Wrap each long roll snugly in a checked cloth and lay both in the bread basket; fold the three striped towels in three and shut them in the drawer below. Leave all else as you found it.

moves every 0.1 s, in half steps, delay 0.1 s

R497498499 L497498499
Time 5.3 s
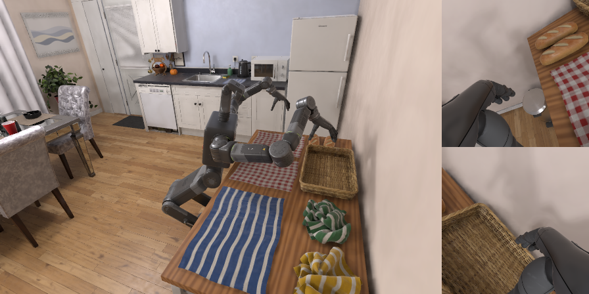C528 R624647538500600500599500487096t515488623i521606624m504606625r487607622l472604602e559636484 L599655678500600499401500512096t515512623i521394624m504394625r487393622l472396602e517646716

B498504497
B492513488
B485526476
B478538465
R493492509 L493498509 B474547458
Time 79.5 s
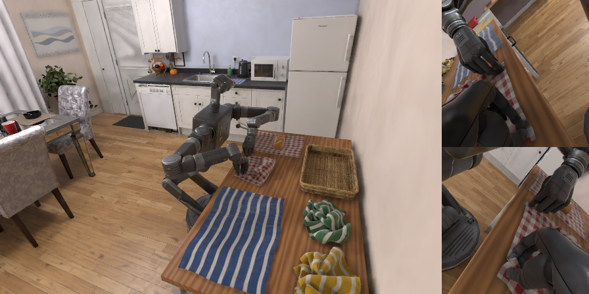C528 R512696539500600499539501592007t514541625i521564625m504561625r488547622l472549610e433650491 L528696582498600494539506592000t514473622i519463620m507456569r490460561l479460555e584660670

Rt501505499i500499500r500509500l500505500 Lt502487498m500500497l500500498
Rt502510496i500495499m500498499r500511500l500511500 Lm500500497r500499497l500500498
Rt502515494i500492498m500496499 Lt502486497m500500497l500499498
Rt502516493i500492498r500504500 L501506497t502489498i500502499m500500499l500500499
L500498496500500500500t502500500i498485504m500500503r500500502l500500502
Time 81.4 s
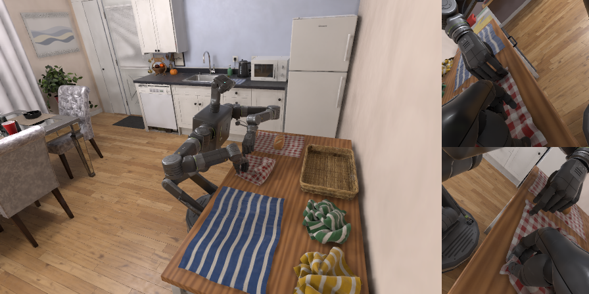C528 R512696539500600500538500592000t515549622i522562625m504559625r488557622l472560610e433650491 L528691580499600497539503592034t515487624i515420625m507456574r491460566l479461560e585656666

hold
L500498500
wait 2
Lt500503501i501496501m499500504
Lt500510501i502488501m499499520r499502511l500501504
Lt500519500i504483500m498478541r498488540l500499526
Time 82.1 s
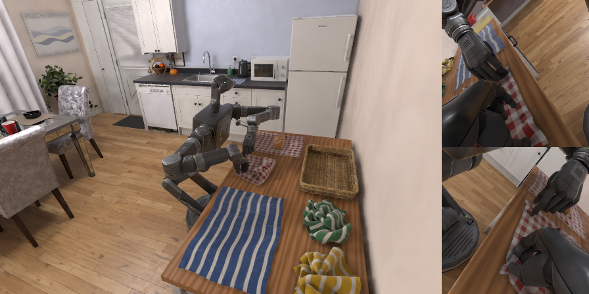C528 R512696539500600500538500592000t515549622i522562625m504559625r488557622l472560610e433650491 L528691580499600497539503592039t515490625i516415626m506457581r490461569l479462561e585656666

Lt500521498i505480498m498445545r495455554l497476546
Lt500516498i504486498m499447529r498432540l492441539
Lm500461509r499452516l492437516
Lm500482499r501477500l496460497
Lm500491499r500490498l500485494
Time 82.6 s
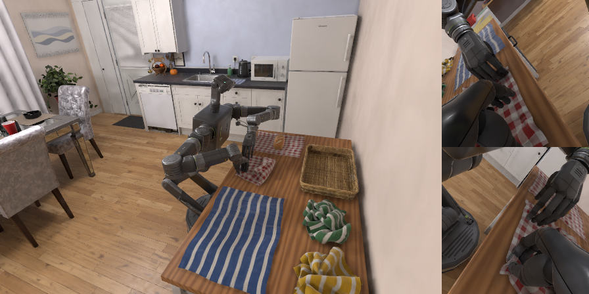C528 R512696539500600500538500592000t515549622i522562625m504559625r488557622l472560610e433650491 L528691580499600497539503592096t515512623i521394624m504398626r487401623l471400605e585656666

Ll500495497
Lt500495501i500501500m500502500r500499499l500501500
L501500502t500489501i500506501m500508500r500509500l500506503
L501502502t500484501i500511501m500513500r500513500l500510505
L500502500t500486500i500514500m500513500r500513500l500511504
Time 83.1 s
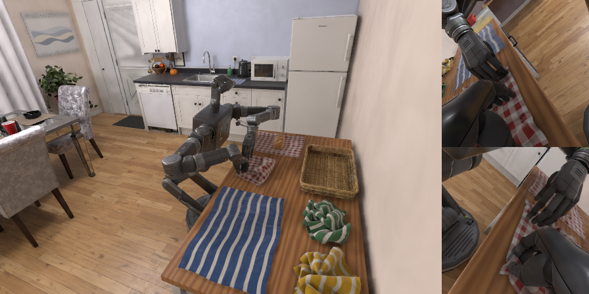C528 R512696539500600500538500592000t515549622i522562625m504559625r488557622l472560610e433650491 L528692580499600497539503592085t515502624i521401625m504402625r487403621l472405607e585656666

L500502500t500488500i500512500m500513500r500512500l500510502
L500502500t500494500i500511500m500511500r500506500l500504501
L500502500t500495500i500506500m500505500r500505500l500502500
L500502500i500501500m500500501r500504500l500501500
L500502500t500490500i500502500m500501500
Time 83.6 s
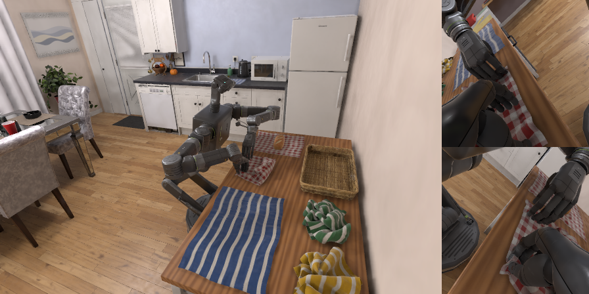C528 R512696539500600500538500592000t515549622i522562625m504559625r488557622l472560610e433650491 L528692580499600497539503592059t515489624i521416625m504415625r487415621l472415609e585656666

L500502500t499500500i500501500m500501500
L500502500t500494500i500505500m500503500
L500502500t500504500i500501500
L500502500
L500502500
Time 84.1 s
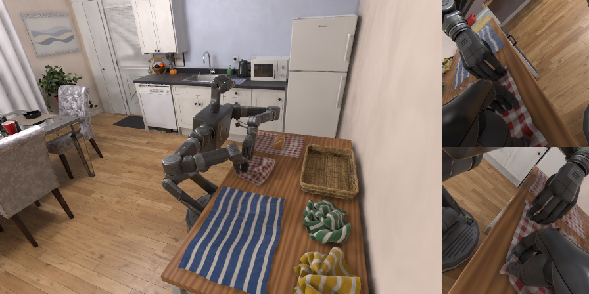C528 R512696539500600500538500592000t515549622i522562625m504559625r488557622l472560610e433650491 L528693580499600497539503592054t515487624i521418625m504417626r487417621l472415609e584657665

L500504500
hold
L500502500
L500502500
L500502500
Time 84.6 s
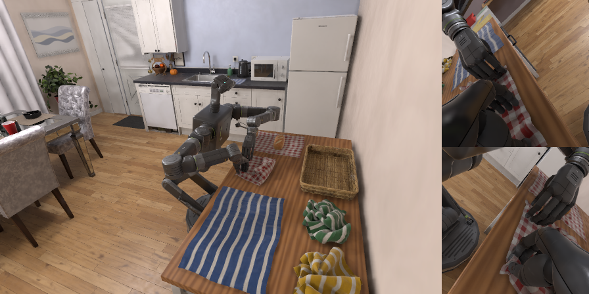C528 R512696539500600500538500592000t515549622i522562625m504559625r488557622l472560610e433650491 L528694579499600497539503592056t515488624i521418625m504417626r487417621l472415609e584658665

hold
hold
L501508502
L503514501
L503518501
L504514500
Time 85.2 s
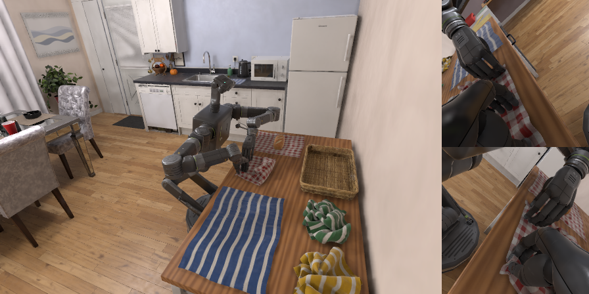C528 R512696539500600500538500592000t515549622i522562625m504559625r488557622l472560610e433650491 L528696579499600497539503592056t515489624i521418625m504417626r487417621l472415609e584659665

L503514503
L503514503
hold
hold
Lt499495501i500505500m500505500r500505500l500504500
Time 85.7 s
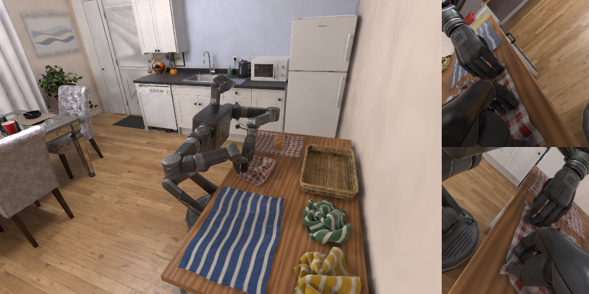C528 R512696539500600500539500592000t515549622i521562625m504559625r488557622l472560610e434650491 L528696579500600498539502592056t515488624i521418625m504417626r487417621l472415609e584659665

hold
L503514501499500503500i500505500m500505500r500505500l500504500
Li500505500m500505500r500505500l500504500
L502514499498500501500i500505500m500505500r500505500l500504500
L502514499498500501500t500500499i500505500m500505500r500505500l500504500
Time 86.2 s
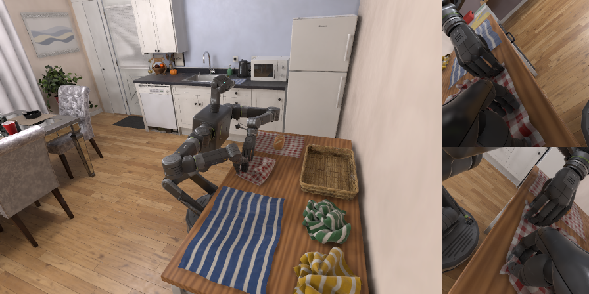C528 R512696539500600500539500592000t515549622i521562624m504559625r488557622l472560610e434650491 L528696579500600499538501592047t515488625i521426625m504425626r487425622l472422609e584658664

Li500505500m500506500r500505500l500504500e500504504
Lt500499500i500505500r500505500l500504500
L503512503500500500500i500505500m500505500r500505500l500504500
L503514503i500505500m500506500r500505500l500505500
L503514501i500506500r500505500l500505500
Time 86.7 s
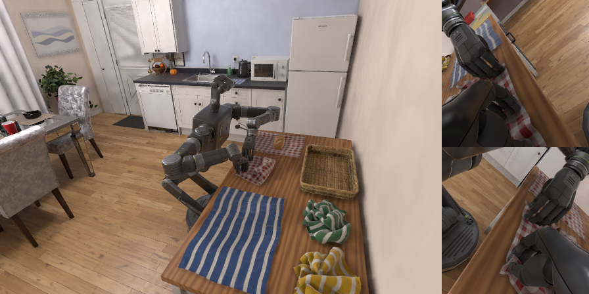C528 R512696539500600500539500592000t515549622i521562625m504560625r488557622l472560610e434651491 L528696579500600498538501592045t515490624i521430626m504430626r487432622l472428609e584657664

Li500506500m500506500r500505500l500505500
L503514501i500507499m500506499r500505500l500505500
Li500508499m500507499r500505500l500506500
L501514502m500501499r500505500l500506500
Lt500495500i500503500m500501500r500502500
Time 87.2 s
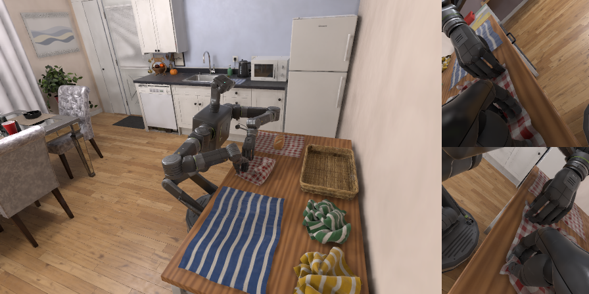C528 R512696539500600500538500592000t515549622i521562625m504560625r488557622l472560610e434651491 L528696578500600498538502592040t515491625i521435626m504437625r487440622l472437609e584658664

L501514502t500487499i500506498m500501499r500502500l501503500
Lt501481498i500509497m500504499
L501514502t501478497i500512497m500506498r500502500l500502500
Lt502481497i500512497m500506499r500502500l500502500
L501512502t501488498i499512497m500505499r500504500l500504500
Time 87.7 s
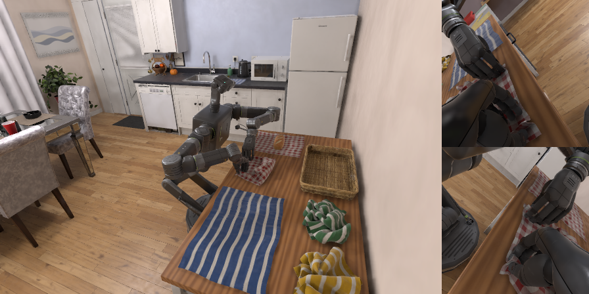C528 R512696539500600500539500592000t515549622i521562625m504560625r488557622l472560610e434651491 L527696577500600498538502592014t516469622i521440625m504441624r487443622l472441609e584658663

Ri499493498 Lt500493499i499512498m500505500r500505500l500505500
L502512506i499512497m500505499r500505500l500505500
Lt500496499i500513497m500505500r500505500l500505500
Rt502511495 Lt500495499i500514497m500505500r500505500l500505500
Lm500504500r500504500
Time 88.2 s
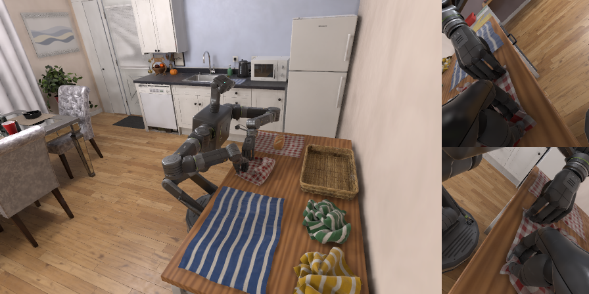C528 R512696539500600500538500592000t515549622i521562625m504560625r488557622l472560610e434651491 L527696576499600497538503592000t516461621i521444626m504449624r487450622l472448610e584658663

Lt500496500i499514496m500504500l501503500
Lt500495499i499515495m500505499
Li499516495r500501500
Lt500494498i498516494m500506498
Lt500493498
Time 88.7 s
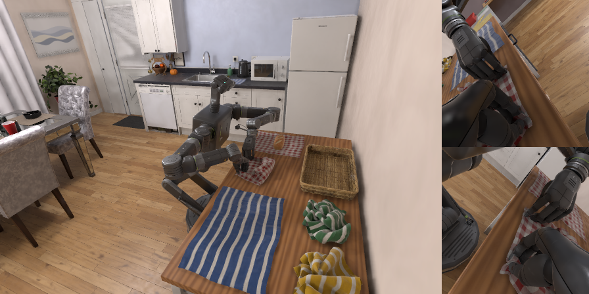C528 R512696539500600500538500592000t515549622i521562625m504560625r488557622l472560610e434651491 L527696576499600497538503592000t516460621i523447626m504452624r487453622l473451610e584658663

hold
Lt501492498i499516494m501505499
hold
R499502498 L507506506
R499490498 L505494507t500490496
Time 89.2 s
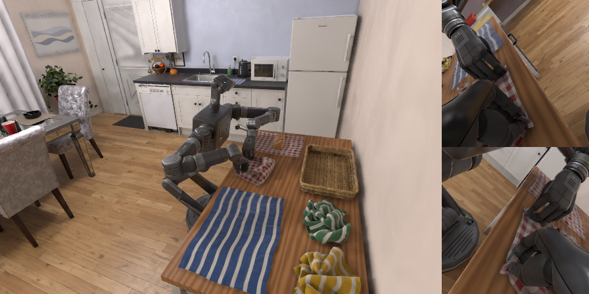C528 R512696539500600500538500592000t515549622i521562625m504560625r488557622l472560610e434651491 L528696577499600498538502592000t516461622i524450626m504454625r487453622l473451610e584658663

R501476497 L508480503i496513495
R504460498 L511462500t501489496m501505497
R506454499 L514454498
R508454499 L516454497
R514454496 L519454494
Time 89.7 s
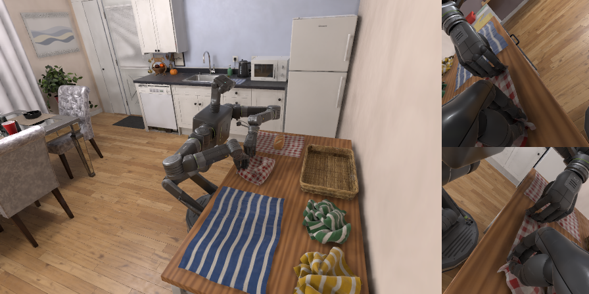C528 R514688538500600499538501592000t515550622i521562625m504560625r488557622l472560610e436650491 L531688576500600499538501592000t515462622i523451625m504454625r487453622l473451610e584653663

R521454493 L522456491
R525458492 L527458491
R528462490 L527460491
R530464489e537494491 L530462489
R532464488 L532464488
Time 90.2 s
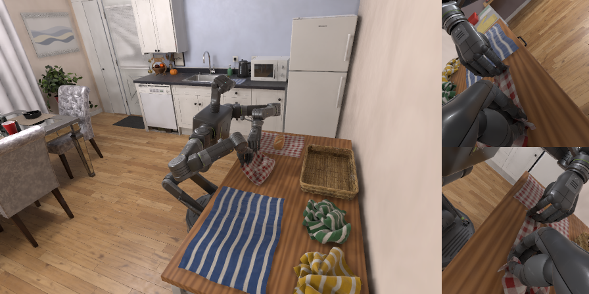C528 R520678535500600499538501592000t515550622i521562625m504560625r488557622l472560610e444651488 L537678573500600499538501592000t515462622i523451625m504454625r487453622l473451610e584648663

R536466487 L534466488
R538470486 L536472487
R539476485 L539476485
R539484485 L541484485
R541490485 L541492485
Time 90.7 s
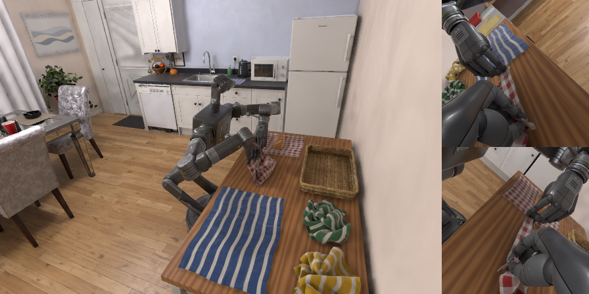C528 R530672531499600499538501592000t515550622i521562625m504560625r488557622l472560610e455650487 L547672569500600499538501592000t515462622i523451625m504454625r487453622l473451610e584646661

R543494484 L541498485
R545498483e539496499 L544500486
R545502483 L546500485e499500494
R543504484 L545502483
R541506485 L543504484
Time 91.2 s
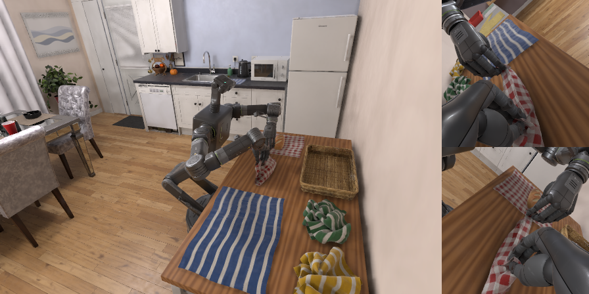C528 R541672527499600499538501592000t515550622i521562625m504560625r488557622l472560610e465649487 L558672565499600499538501592000t515462622i523451625m504454625r487453622l473451610e584647660

R541512485 L541514485
R539518485 L539520485
R538524488 L538524486
R534528488 L534528488
R528528490 L528528490
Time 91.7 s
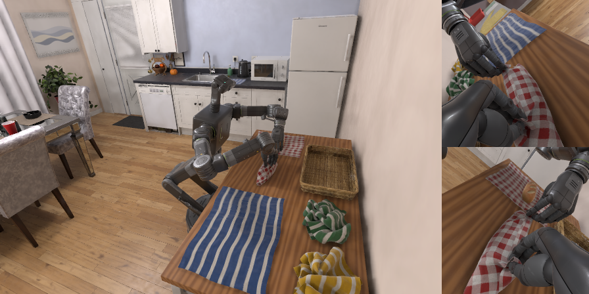C528 R551677523499600499538501592000t515550622i521562625m504560625r488557622l472560610e473651487 L568677560499600499538501592000t515462622i523451625m504454625r487453622l473451610e583651657

R525528492 L525528492
R519526494 L519526494
R514522496 L514524496
R506514499 L506514499
hold
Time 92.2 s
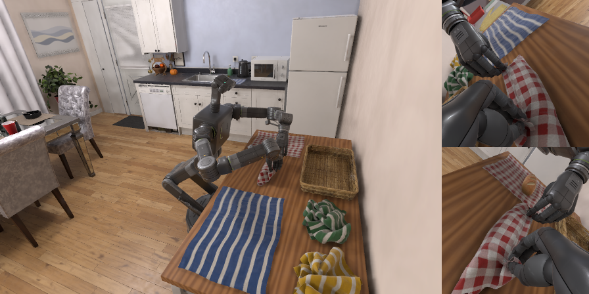C528 R556684521500600499538501592000t515550622i521562625m504560625r488557622l472560610e476654488 L573684558499600499538501592000t515462622i523451625m504454625r487453622l473451610e583654656

L499500503
hold
hold
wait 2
L498496505
hold
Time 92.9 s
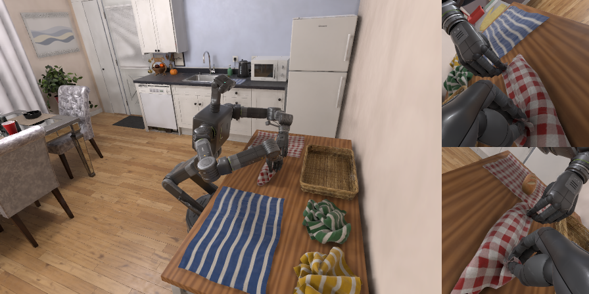C528 R555684521500600499538501592000t515550622i521562625m504560625r488557622l472560610e476654488 L573684559500600499538501592000t515462622i523451625m504454625r487453622l473451610e583655656

hold
L499496503
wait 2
R504502500 L504502500
R509508496 L510508498502500499500
R511516495502500499500 L516516497
